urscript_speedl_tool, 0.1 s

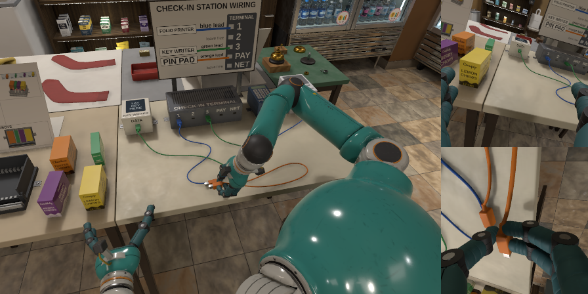R 23 670 553, -34 91 24, 22 32 -92, 6, tips 0 -25 150, 12 -5 138, -12 0 140. L -223 582 374, -24 11 96, 94 -21 26, 126, tips 0 75 145, 12 -74 147, -12 -74 147. Base. Camera 721, 2 67 74, 100 -3 0

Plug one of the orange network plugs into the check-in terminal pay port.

speedl(in_tool([-0.002, -0.007, -0.007, 0.00, 0.00, 0.00]), a=5) # right
rq_move(255) # right
set_thumb([0.000, 0.000, 0.000]) # right
set_index([0.000, 0.000, 0.000]) # right
set_middle([0.000, 0.000, 0.000]) # right
speedl(in_tool([0.000, 0.000, 0.000, 0.00, 0.00, 0.00]), a=5) # left
rq_move(0) # left
set_thumb([0.000, 0.000, 0.000]) # left
set_index([0.000, 0.000, 0.000]) # left
set_middle([0.000, 0.000, 0.000]) # left
set_base([0.000, 0.000, 0.00])
